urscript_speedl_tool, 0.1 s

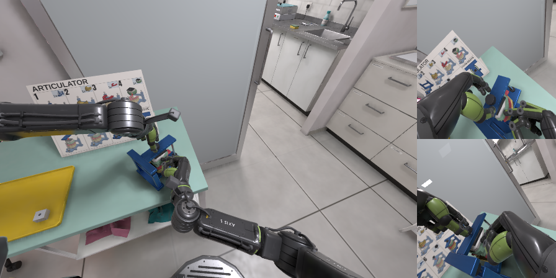R -156 463 341, -80 20 57, 58 0 81, 0, tips 21 44 81, 19 40 121, 6 44 74, -10 40 66, -22 39 60. L -187 413 368, 2 100 -1, 28 -1 -96, 35, tips 15 -22 124, 24 -72 126, 6 -72 125, -10 -40 66, -21 -39 60. Base. Camera 566, 0 72 69, 100 0 0

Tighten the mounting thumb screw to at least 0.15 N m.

speedl(in_tool([-0.001, 0.003, 0.001, 0.00, 0.00, 0.00]), a=5) # right
rq_move(255) # right
set_thumb([0.000, 0.000, 0.000]) # right
set_index([0.000, 0.000, 0.000]) # right
set_middle([0.000, 0.000, 0.000]) # right
set_ring([0.000, 0.000, 0.000]) # right
set_little([0.000, 0.000, 0.000]) # right
speedl(in_tool([0.000, 0.000, 0.000, 0.01, 0.02, -2.01]), a=5) # left
rq_move(161) # left
set_thumb([0.000, 0.000, 0.000]) # left
set_index([0.000, 0.000, 0.000]) # left
set_middle([0.000, 0.000, 0.000]) # left
set_ring([0.000, 0.000, 0.000]) # left
set_little([0.000, 0.000, 0.000]) # left
set_base([0.000, 0.000, 0.00])
